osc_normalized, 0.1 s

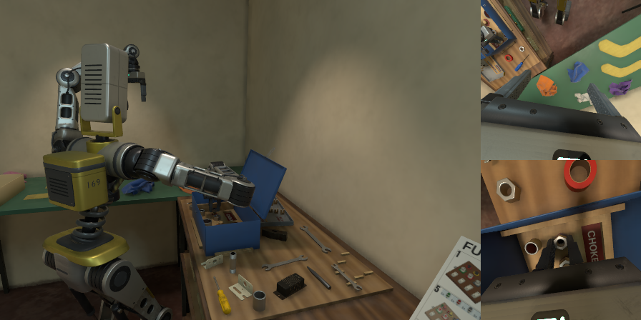R 402 -236 54, 18 18 -97, 70 -72 0, 23. L 360 183 536, 0 0 -100, 0 100 0, 110. Base. Camera -601 -870 549, 87 44 -22, 45 -89 2

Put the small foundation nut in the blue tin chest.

[0.002, 0.005, -0.030, 0.000, 0.000, 0.000, 1.00, 0.000, 0.000, 0.000, 0.000, 0.000, 0.000, -1.00, 0.000, 0.000, 0.000]
